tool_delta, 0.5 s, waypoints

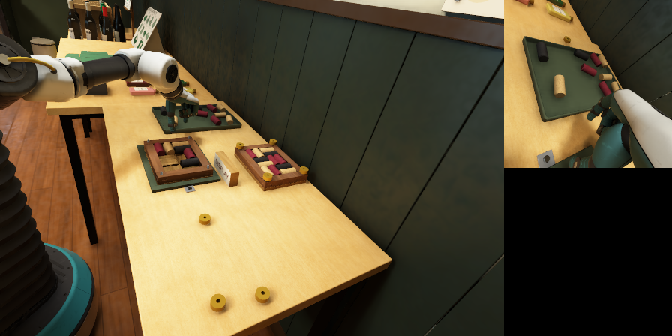R -174 369 789, 2 100 7, 31 -7 95, 38, tips 15 10 124, 15 83 126, 6 44 74, -10 40 66, -21 39 60. Base. Camera 430, 8 53 84, 99 -15 0

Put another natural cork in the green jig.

R572589512508502440501t500500500i500500500m500500500l500500500 B500500500
